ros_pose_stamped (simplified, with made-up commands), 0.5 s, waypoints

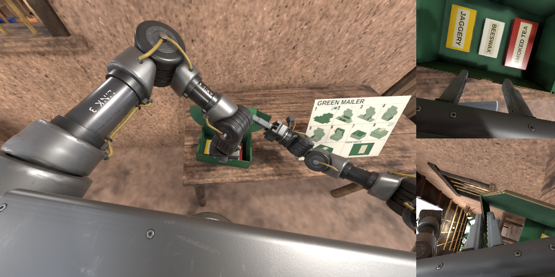R 551 -123 216, 38 90 21, 51 -1 -86, 8. L 421 -14 90, 23 -1 -97, -3 -100 0, 60. Base. Head 8 55. Camera 121 10 650, 57 8 -82, 14 -99 0
right_pose: {position: {x: 0.5510, y: -0.1226, z: 0.2156}, orientation: {x: -0.627, y: -0.027, z: -0.336, w: 0.703}}
right_gripper: {position: 0.0076}
left_pose: {position: {x: 0.4207, y: -0.0142, z: 0.0903}, orientation: {x: 0.993, y: -0.013, z: 0.118, w: 0.002}}
left_gripper: {position: 0.0603}
base: {forward: 0.0000, left: 0.0000, turn_left: 0.000}
head: {pan: 0.141, tilt: 0.959}

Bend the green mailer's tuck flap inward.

right_pose: {position: {x: 0.5336, y: -0.1510, z: 0.2318}, orientation: {x: -0.684, y: 0.130, z: -0.191, w: 0.692}}
right_gripper: {position: 0.0364}
left_pose: {position: {x: 0.4342, y: 0.0433, z: 0.1352}, orientation: {x: 0.984, y: -0.138, z: 0.110, w: 0.038}}
left_gripper: {position: 0.0563}
base: {forward: 0.0002, left: 0.0000, turn_left: 0.000}
head: {pan: 0.138, tilt: 0.958}
